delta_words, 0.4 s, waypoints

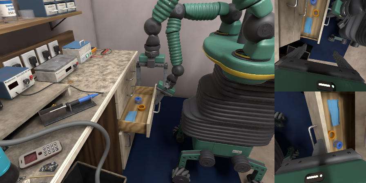R 115 635 911, -43 90 8, -88 -44 17, 0. L 62 390 717, 0 100 0, 98 -1 -18, 110. Base. Camera 713, -1 52 86, 100 2 0

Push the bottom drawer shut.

R left 62 away 12 tipaway 2 tipleft 12 open 1 L right 0 open 1 B500500500
